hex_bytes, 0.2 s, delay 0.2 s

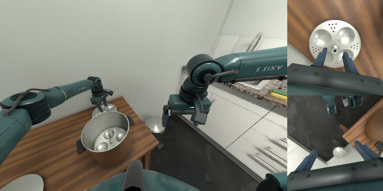R 136 301 219, -1 100 1, -100 -1 -3, 110. L -288 490 488, 0 100 -1, -28 -1 -96, 46. Base. Camera 551, 0 62 79, 100 0 0

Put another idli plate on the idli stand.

80080080080080080000080080189680080080094C800800800
